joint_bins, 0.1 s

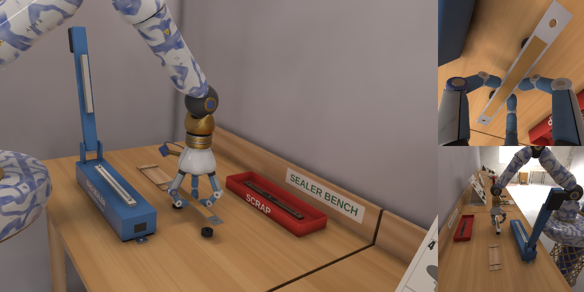R joints 28 44 17 102 -19 37 0, 517 -124 45, 0 0 -100, 100 0 0, 29, tips 0 -26 133, 17 12 131, -17 11 132. Torso joints 575. Base. Camera 57 -813 490, 57 75 -33, 81 -57 9

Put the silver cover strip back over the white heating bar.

128 120 130 132 131 132 128 26 128 128 128 128 128 128 128 128 128 128 128 128 128
